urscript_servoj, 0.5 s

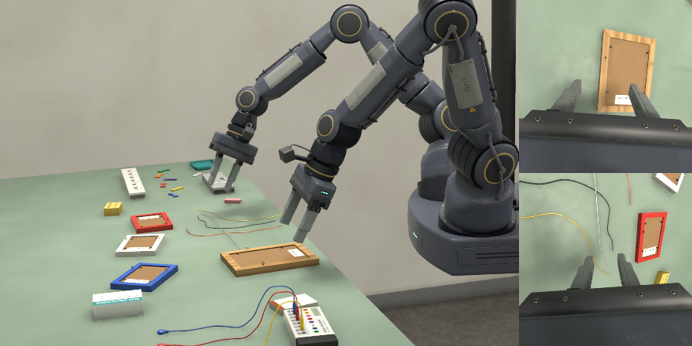R joints -12 43 -25 84 21 33 47, 631 -216 87, 41 20 -89, 84 29 46, 36. L joints 21 18 22 125 113 -23 74, 450 224 91, 45 -5 -89, 31 -93 21, 74. Torso joints 469. Camera 447 1918 582, 4 -98 -22, -100 -3 -5
servoj([-0.2092, 0.7463, -0.4363, 1.4574, 0.3717, 0.5706, 0.8194]) # right
rq_move(171) # right
servoj([0.3614, 0.3062, 0.3858, 2.1904, 1.9809, -0.4011, 1.2994]) # left
rq_move(84) # left
set_torso([0.469])

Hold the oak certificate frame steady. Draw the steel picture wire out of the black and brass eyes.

servoj([-0.2649, 0.6435, -0.4734, 1.5462, 0.3389, 0.5857, 0.8409]) # right
rq_move(0) # right
servoj([0.4248, 0.1715, 0.4717, 2.2429, 2.1906, -0.4331, 1.1205]) # left
rq_move(0) # left
